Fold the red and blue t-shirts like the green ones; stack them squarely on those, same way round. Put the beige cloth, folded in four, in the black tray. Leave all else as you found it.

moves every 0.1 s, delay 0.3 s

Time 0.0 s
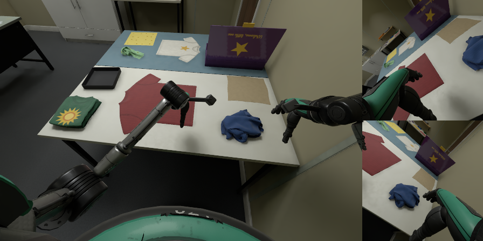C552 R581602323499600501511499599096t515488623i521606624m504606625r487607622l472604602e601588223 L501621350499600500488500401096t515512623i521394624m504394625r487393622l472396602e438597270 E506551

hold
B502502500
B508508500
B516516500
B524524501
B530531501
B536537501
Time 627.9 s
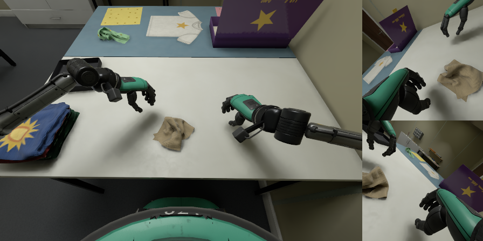C558 R537610320491597521467478592031t515524624i521570625m504570625r487571622l472572609e622547247 L467609332508599493425501434032t515476624i521430625m504429625r488430622l473428609e388567258 E500551

R477503494493500497500 L510505498501509504500
R477503495493500497500 L511506497501508504500
R478505496494500497500 L510506498502508503500
R479507496494501497500e481511523 L510508497502508503500
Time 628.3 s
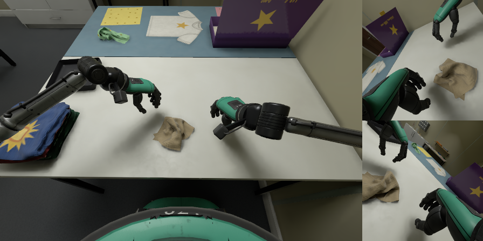C558 R527611317495599510467489594031t515524624i521570625m504570625r487571622l472572609e617553256 L471612331502600493418497444032t515476624i521430625m504429625r488430622l473428609e392569262 E500551

R481509496494501496500 L509509497502507503500
R482508497495501497500 L509509497502506503500
R483509497495500497500 L507509498502506502500
R485508497496500498500 L507508498502506502500
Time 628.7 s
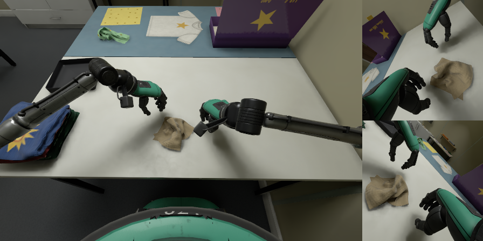C558 R519614315500600501467499594031t515524624i521570625m504570625r487571622l472572609e609558265 L475615330496600495412495453032t515476624i521430625m504429625r488430622l473428609e395570265 E500551

R487507498496500498500 L507507498501505502500
R489506498497501498500 L506506498501504502500
R493504499
hold
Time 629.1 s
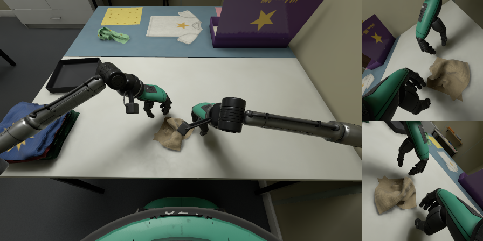C558 R514617314503600495467505594031t515524624i521570625m504570625r487571622l472572609e604562269 L478618330493600498409493459032t515476624i521430625m504429625r488430622l473428609e397571266 E500551

hold
hold
R500501500 L500502499
R500503500 L501503499
R500505499 L501505500
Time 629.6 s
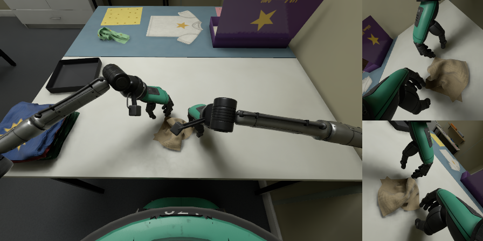C558 R511618314504600493468508595031t515524624i521570625m504570625r487571622l472572609e601564272 L479619329492600498408492461032t515476624i521430625m504429625r488430622l473428609e398572266 E500551

R499505499 L501505500
R499506499 L500506500
R499506499 L501506499
R499507499 L501507499
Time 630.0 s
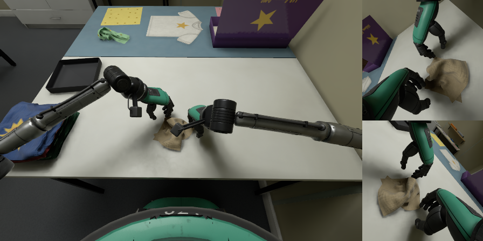C558 R511620314504600493468508595031t515524624i521570625m504570625r487571622l472572609e601564271 L479621329492600498408492461032t515476624i521430625m504429625r488430622l473428609e398572266 E500551

R499507500 L501507499
R499506500 L501506500
R499506499 L501506500
R500505499 L501505499
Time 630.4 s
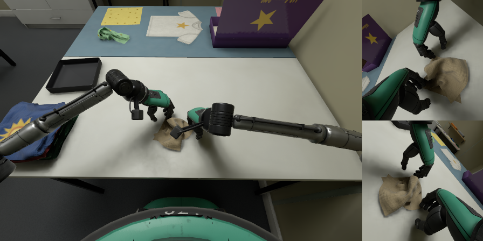C558 R511623314504600493468508595031t515524624i521570625m504570625r487571622l472572609e600566271 L479624329492600498408492461032t515476624i521430625m504429625r488430622l473428609e399573266 E500551

R500504499 L500504499
hold
Ri501500500
Lm500501500
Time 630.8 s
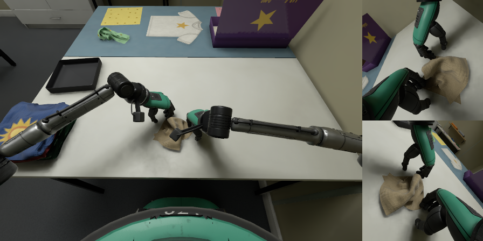C558 R510624313504600493468507595031t515524624i521570625m504570625r487571622l472572609e599566271 L480625329492600499408492461031t515476624i521430625m504430625r488430622l473428609e399574265 E500551

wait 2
R501502501499499500500 L499502500
R502502503499498500500 L497502501500499500500i501499501
R504502504500497499500 L496502501500498500500m500500501
R504501504500497499500i500502501 L495502501
R504501505499496500500 L495503502499497501500
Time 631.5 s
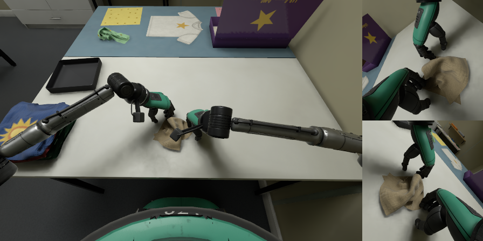C558 R510625314504600493467507594030t515524624i521569625m504570625r487571622l472572609e599566271 L480626329493600499408493461031t515476624i521430625m504430625r488430622l473428609e399574266 E500551

R504501506499496500500i499503501 L495503502499497501500
R505502507500496500500 L494503502500497501500m500500499
R505502507500496500500 L493503502500497501500i499500500m500499499
R506502507499496500500i500504500 L493503503500496501500
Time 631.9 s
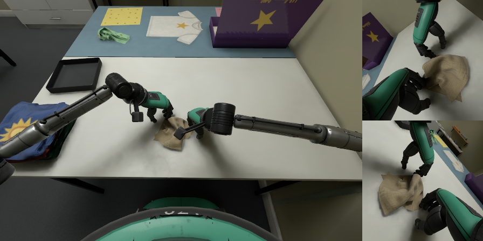C558 R512624316504600494463508593030t515524624i521568625m504570625r487571622l472572609e601565271 L478625330493600498409493458031t515476624i522430626m504431626r488430622l473428609e398574265 E500551

R506502507499496499500 L494503503499496501500
R506502508500495499500 L494503502499497501500
R506501508500495500500i500503501 L493502502500497501500
R506501508499495500500 L492502502500496501500
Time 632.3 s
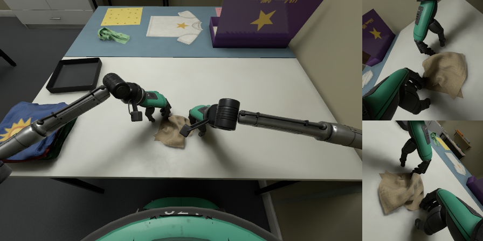C558 R514624318504600494458508590031t515524624i521569625m504570625r487571622l472572609e602563270 L476625331493600498411493454031t515476624i521430626m504430625r488430622l473428609e397574264 E500551

R506502509499495500500 L492503503500496501500
R506502509500494499500 L493503503499496501500
R507502508500494499500 L493502503500496501500
R507502508500495500500 L492502503500495501500
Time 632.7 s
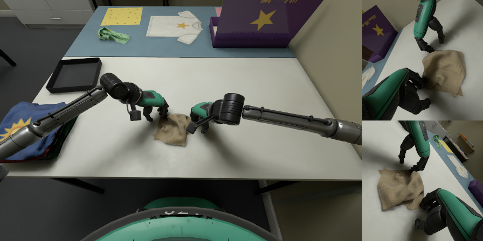C558 R516624321505600494451508587031t515524624i521570625m504570625r487571622l472572609e604562270 L474625331493600498414493450031t515476624i521430626m504430625r488430622l473428609e396573263 E500551

R507502509499495500500 L492503503500495500500i500499500
R507502509499495500500e502492503 L493503503499496500500
R507502509499494499500 L493502503499496501500
R506502508500494499500 L493502503499496501500
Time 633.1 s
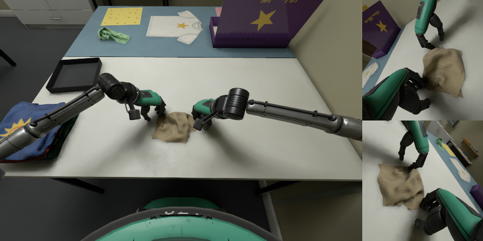C558 R518624325505600495444507582031t515524624i521570625m504570625r487571622l472572609e605559270 L471625333493600498417493445031t515476624i521430625m504430625r488430622l473428609e395573262 E500551

R506502508500495500500i501502500 L493502503500496501500
R506502507500495500500 L493502503500496501500
R506502507499495499500 L493502503500496501500
R506502507499495499500i500502501 L494502502
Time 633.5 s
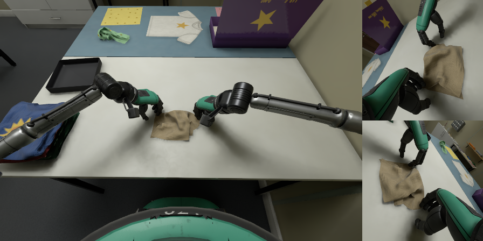C558 R520624328506600496438507578031t515524624i521570625m504570625r487571622l472572609e606557270 L469625334494600497420493440031t515476624i521430625m504430625r488430622l473428609e394573261 E500551

R506502507499496500500 L494502502499497500500
R506502506500496500500 L494502502499497500500
R505502506500496499500 L494502502500496501500
R504503505500497499500i499501500 L495502502500497501500
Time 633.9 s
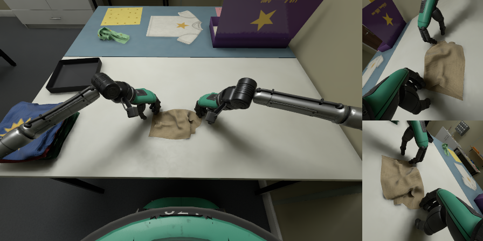C558 R522624330506600496433508574031t515524624i522570625m504570625r487571622l472572609e606556271 L467625334493600497422493438032t515476624i521430625m504430625r488430622l473428609e394572261 E500551

R504503505499497499500 L496502502500497501500
R504502505499497500500 L496502502
R504502504 L496502502499498501500
R503502503500499500500
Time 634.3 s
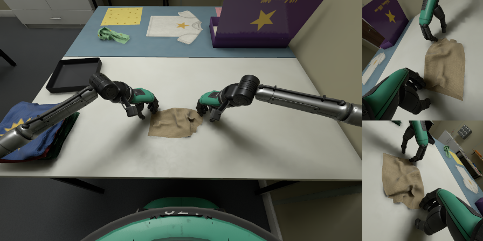C558 R524624332507600496429507570031t515524624i521570625m504570625r487571622l472572609e606555271 L465625335494600496425493434031t515476624i521430625m504430625r488430622l473428609e393572260 E500551

hold
L499502500500500500500
hold
hold
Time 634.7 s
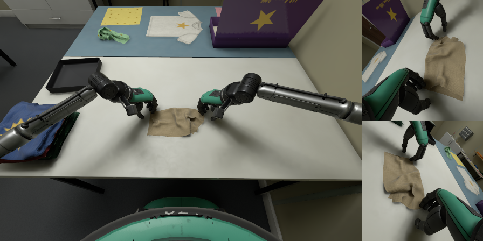C558 R525624334506600496428507569031t515524624i521570625m504570625r487571622l472572609e606554271 L464625336493600496426492433031t515476624i521430625m504430625r488430622l473428609e393572260 E500551

R502502501499499499500 L498502500
R503502502499498499500
R504502503500497499500 L497502500500499501500
R504502503500497499500 L497502501
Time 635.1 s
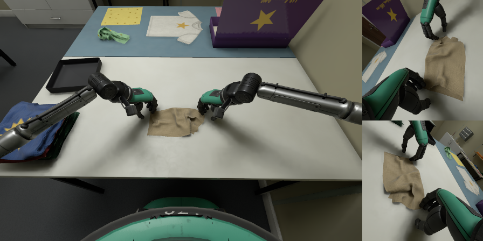C558 R525624334506600496428507569031t515524624i521570625m504570625r487571622l472572609e606554271 L464625336494600496426493433031t515476624i521430625m504430625r488430622l473428609e393572260 E500551

R505502504500496500500 L497502501499498500500
R505502504499496500500i501502501 L497502501
R505502505499496500500 L496502501
R505502504499496499500 L496502501500499501500
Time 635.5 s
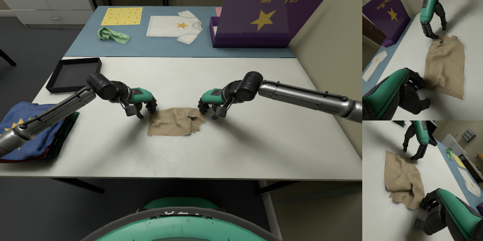C558 R526624335507600497424507565031t515524624i521570625m504570625r487571622l472572609e607554271 L464625336494600496427493432031t515476624i521430625m504430625r488430622l473428609e392572260 E500551

R505503504500496499500
R505503504500496499500 L497502500
R505503504i499501500
R504503503499498499500 L497502501499499500500
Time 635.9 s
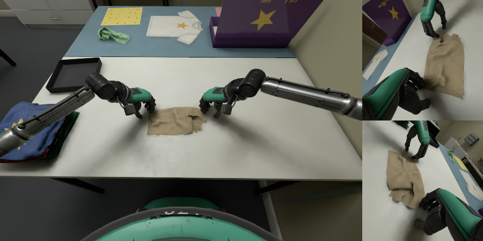C558 R527624336507600497421507561031t515524624i522570626m504570625r487571622l472572609e607553272 L463625336494600496428493431032t515476624i521430625m504430625r488430622l473428609e392572259 E500551

hold
hold
Ri500501500 L499502500500500501500
hold
